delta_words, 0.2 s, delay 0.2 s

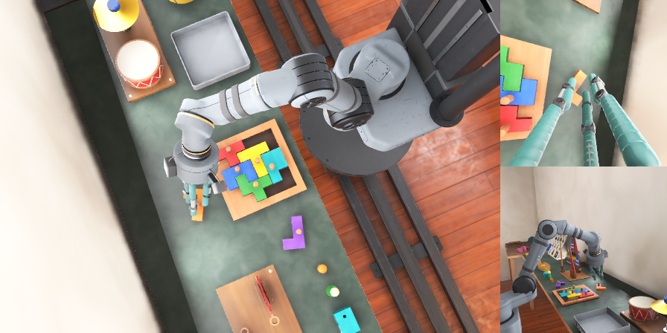R -149 1264 134, -10 86 -50, -15 -51 -85, 32. Camera 1338, -1 98 18, 100 1 0

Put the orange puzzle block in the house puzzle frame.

R down 9 away 1 tipaway 0
